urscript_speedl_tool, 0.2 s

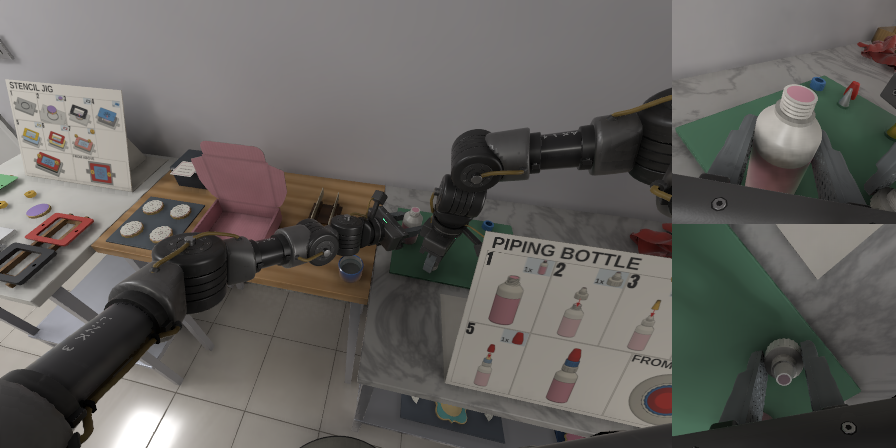R 231 552 402, 0 100 0, -64 0 -77, 30. L 200 522 505, 86 25 44, 45 0 -89, 46. Camera 592, 0 72 69, 100 0 0

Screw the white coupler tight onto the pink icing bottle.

speedl(in_tool([-0.034, -0.018, -0.195, 0.00, -0.01, -0.90]), a=5) # right
rq_move(191) # right
speedl(in_tool([0.000, 0.000, 0.000, 0.00, 0.00, 0.00]), a=5) # left
rq_move(156) # left
